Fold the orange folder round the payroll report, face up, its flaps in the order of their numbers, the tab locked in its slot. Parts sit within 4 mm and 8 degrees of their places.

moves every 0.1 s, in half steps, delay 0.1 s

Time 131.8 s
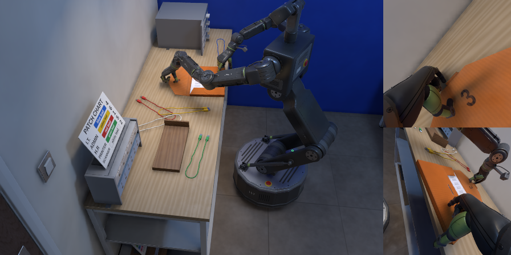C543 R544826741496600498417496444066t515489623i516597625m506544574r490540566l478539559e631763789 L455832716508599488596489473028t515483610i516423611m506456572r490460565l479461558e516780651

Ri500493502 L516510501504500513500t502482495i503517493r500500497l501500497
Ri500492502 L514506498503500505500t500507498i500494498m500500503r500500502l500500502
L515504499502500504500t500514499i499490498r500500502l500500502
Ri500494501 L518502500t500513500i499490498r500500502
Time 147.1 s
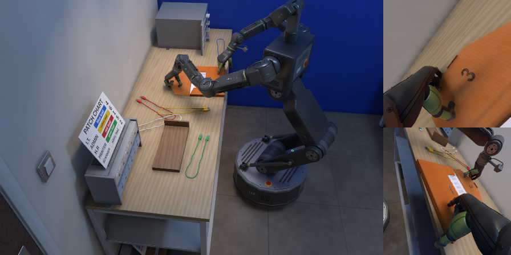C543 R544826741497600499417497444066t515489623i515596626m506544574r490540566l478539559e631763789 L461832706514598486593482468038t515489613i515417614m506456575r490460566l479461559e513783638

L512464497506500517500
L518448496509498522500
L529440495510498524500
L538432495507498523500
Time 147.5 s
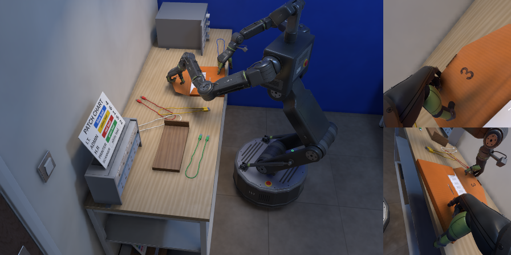C543 R544826741497600499417497444066t515489623i515597626m506544574r490540566l478539559e631763789 L465824706501600491595496468038t515489613i515417614m506456575r490460566l479461559e513784631

L552432497504496518500
L563434496503494510500
L572442496503492505500
L580452495502494504500e496490506
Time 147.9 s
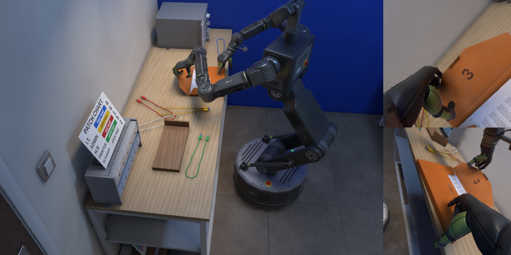C543 R544826741497600499417497444066t515489623i515597626m506544574r490540566l478539559e631763789 L477810705489599494595509471038t515489613i515417614m506456575r490460566l479461559e512783626

L575468495502496504500
L564484494501498506500
L560498495502500508500i501502500
L564504494503502510500
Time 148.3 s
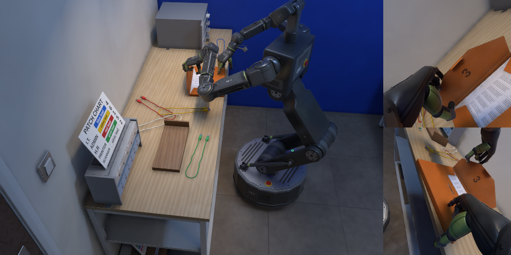C543 R544826741497600499417497444066t515489623i515597626m506544574r490540566l478539559e631763789 L492805704485599495596514474038t515489613i515416614m506456575r490460566l479461559e512782627

L568512494503502510500t500497498i500503500
L568520494502502508500t500493499i500508499m500500498r500500499l500500499
L564528498t501485498i502516497m500500497r500500497l500500497
L556538506497500495500t502479496i503523494m500500497l501500497e511520523
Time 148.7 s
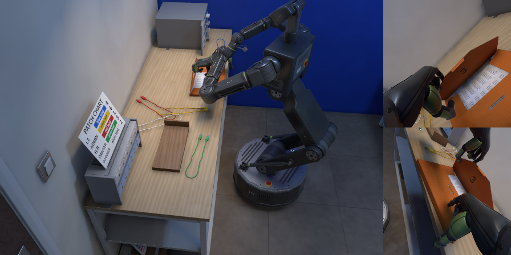C543 R544826741497600499417497444066t515489623i515597626m506544574r490540566l478539559e631763789 L506808703478597498594521473032t515485612i515420614m506456574r490460565l479461559e514787628

L547544515495498485500t501487498i502515496m500500497r500500497l501499497e509514529
L537548522494498478500t501491498i502510497m500500497r500500497l501499498e512516530
L527550523493498477500t500513498i499487497m500500502r500500502l500500502e514520524
L516548523495498476500i499483496m500500502r500499504l500502503
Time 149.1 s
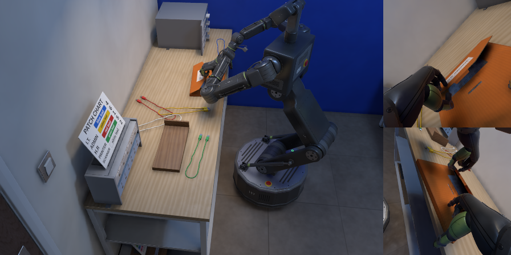C543 R544826741497600499417497444066t515489623i515597626m506544574r490540566l478539559e631763789 L515818706489599494596509474007t517468609i518437609m506456570r490460561l479460555e517791634

L506534517495498480500t499513498i498483496m500500504l500501503
L501516506497500490500i499490498r500500502l500500502
hold
Li499498501
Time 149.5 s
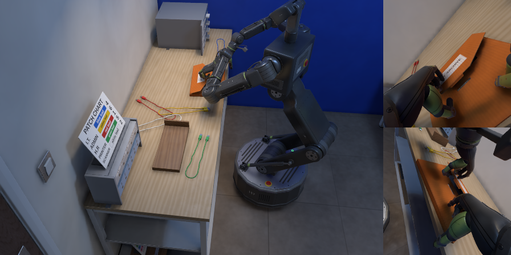C543 R544826741497600499417497444066t515489623i515597626m506544574r490540566l478539559e631763789 L517824709500600491597498474030t516483607i516418605m506456574r490459566l479461559e519794637

Li499501502
L499500498i500502502
Li500504502
Li500504502
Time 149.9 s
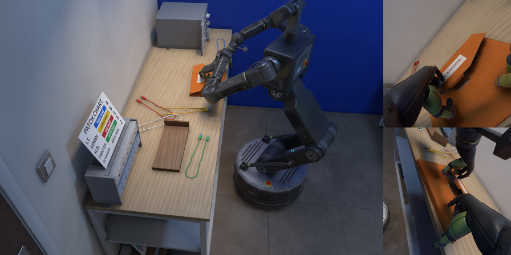C543 R544826741497600499417497444066t515489623i515597626m506544574r490540566l478539559e631763789 L517823709499600491597498474031t516483607i516418606m506456574r490460566l479461559e519794637

Li500505501
Li500505501
Li500505500
hold
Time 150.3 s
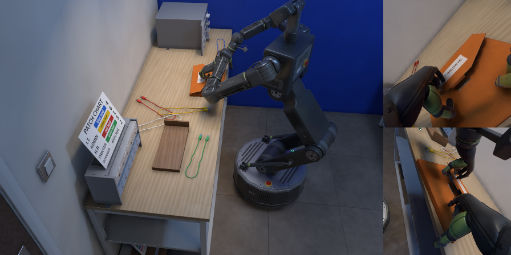C543 R544826741497600499417497444066t515489623i515597626m506544574r490540566l478539559e631763789 L517824709499600491597498474029t516483607i516422608m506456574r490460566l479461559e519794637

Li500503500
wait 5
Li500501499
hold
Li500500499
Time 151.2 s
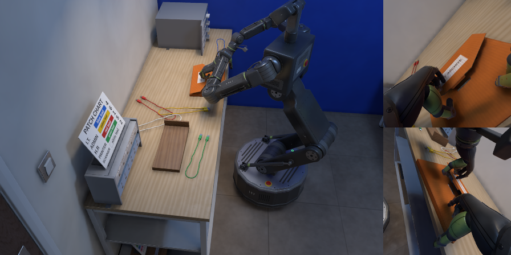C543 R544826741497600499417497444066t515489623i515597626m506544574r490540566l478539559e631763789 L517824709499600491597498474027t516483607i516425608m506456574r490460566l479461559e519794637

hold
hold
Li500500501
hold
hold
Li500499501
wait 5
Li499499500
Ri502494501 Li499498500
Ri501494501
hold
hold
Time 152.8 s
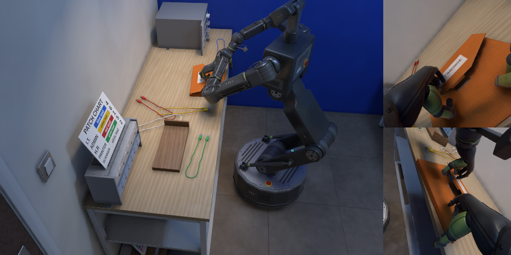C543 R544826741497600499417497444066t515489623i515597626m506544574r490540566l478539559e631763789 L517824709499600491597498474028t516483607i516423607m506456574r490460566l479461559e519794637

hold
Li500500501
Ri502493502
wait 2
Li500501500
hold
Ri502494501
Ri502495501
Ri502496501
hold
Ri502496501
hold
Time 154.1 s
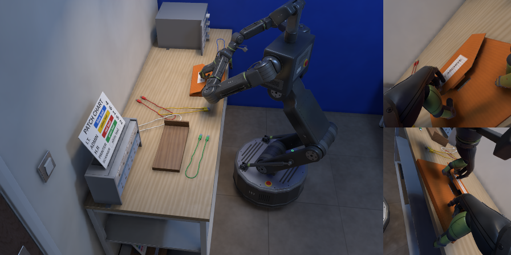C543 R545826741497600499417497444066t515489623i515597626m506544574r490540566l478539559e631763789 L517824709499600491597498474028t516483607i516423608m506456574r490460566l479461559e519794637

Ri502496501
Ri502497501
hold
hold
Ri502497500
Ri502498500
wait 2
Ri502497501 L502512504502508495500
